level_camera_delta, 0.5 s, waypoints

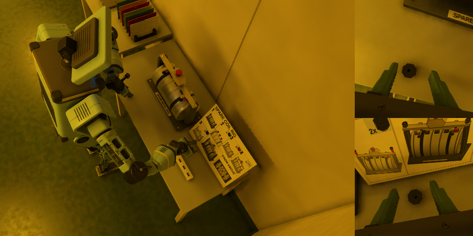R 259 1752 649, 56 77 32, 50 0 -87, 55. L -154 1749 1022, 39 88 26, 55 0 -84, 55. Base. Camera 1826, 8 90 43, 100 -9 0

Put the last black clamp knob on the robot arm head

R496552503500499500500 L500553507500499500500 B500500500
